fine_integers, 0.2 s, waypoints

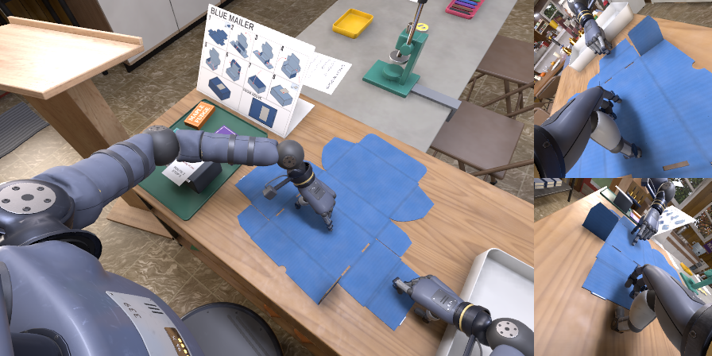R 527 -255 3, 1 17 -98, 6 98 17, 26, tips 17 18 106, 16 75 107, 6 44 74, -10 40 66, -22 39 60. L 528 49 14, 1 -1 -100, -12 99 -1, 67, tips 16 10 123, 15 -100 125, 6 -44 74, -10 -40 66, -22 -39 60. Base. Camera 213 -135 794, 34 41 -85, 73 -68 -4
52723,-25455,294,997,31253,2755,2608,1677,1811,10615,1645,7469,10713,593,4368,7414,-965,4014,6611,-2154,3924,5969,52831,4880,1420,-1905,31281,-176,6724,1641,1043,12277,1543,-10010,12510,594,-4352,7416,-1003,-3964,6648,-2154,-3862,5962,0,0,0

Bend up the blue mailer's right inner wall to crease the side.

52882,-25253,-175,1002,31271,2745,2617,1670,1797,10611,1646,7481,10717,594,4383,7478,-968,4012,6439,-2045,3874,5981,52679,5179,320,-1970,31356,15,5218,1908,704,12344,1521,-9188,12640,606,-4314,7452,-1011,-3975,6633,-2079,-3874,5925,-1,0,3
